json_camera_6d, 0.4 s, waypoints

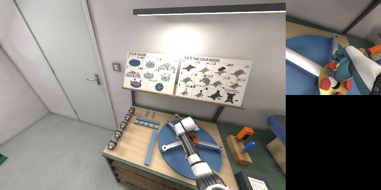R 359 297 800, -1 81 58, 81 -34 49, 20, tips 15 30 124, 24 65 125, 6 64 125, -10 42 57, -22 41 51. Base. Head -13 35. Camera 817, 0 -82 -58
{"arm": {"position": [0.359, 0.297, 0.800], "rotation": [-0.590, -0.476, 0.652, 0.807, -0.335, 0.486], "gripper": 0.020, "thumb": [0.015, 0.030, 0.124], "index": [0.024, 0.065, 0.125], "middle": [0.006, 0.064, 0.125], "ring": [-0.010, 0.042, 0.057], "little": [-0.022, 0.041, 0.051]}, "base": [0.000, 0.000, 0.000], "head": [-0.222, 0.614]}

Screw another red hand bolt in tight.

{"arm": {"position": [0.359, 0.296, 0.801], "rotation": [0.162, -0.573, 0.804, 0.987, 0.101, -0.127], "gripper": 0.005, "thumb": [0.016, 0.038, 0.122], "index": [0.023, 0.060, 0.124], "middle": [0.007, 0.060, 0.124], "ring": [-0.010, 0.043, 0.056], "little": [-0.021, 0.042, 0.051]}, "base": [0.000, 0.000, 0.000], "head": [-0.222, 0.614]}
